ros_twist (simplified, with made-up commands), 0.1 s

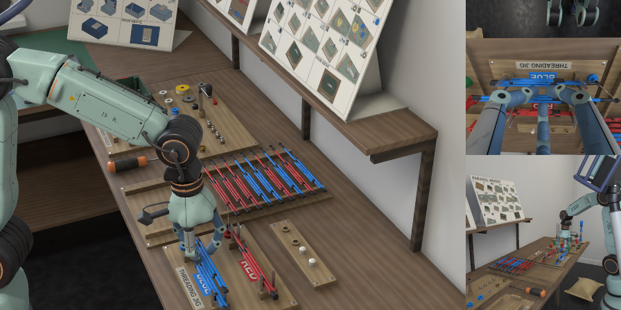R 356 -150 86, 7 -3 -100, 49 87 1, 18, tips 0 -17 145, 13 5 145, -18 10 146. Base. Camera 73 -1149 952, 29 80 -53, 93 -36 -4

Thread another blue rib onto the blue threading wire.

twist: {linear: {x: 0.003, y: -0.001, z: -0.017}, angular: {x: 0.00, y: 0.00, z: 0.00}}
gripper: {position: 0.004}
thumb: {thumb_x: 0.000, thumb_y: 0.000, thumb_z: 0.000}
index: {index_x: 0.000, index_y: 0.000, index_z: 0.000}
middle: {middle_x: 0.000, middle_y: 0.000, middle_z: 0.000}
cmd_vel: {linear: {x: 0.000, y: 0.000}, angular: {z: 0.00}}
